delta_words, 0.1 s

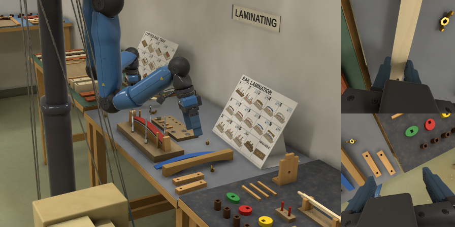R 86 683 1617, 24 96 -12, 22 -17 -96, 94. L -193 860 2465, -1 100 1, 28 1 -96, 29. Base. Camera 935, 0 36 93, 100 -1 0

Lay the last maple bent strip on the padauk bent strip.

R right 0 L right 38 up 14 near 31 cw 8 tipright 1 close 29 B500500500
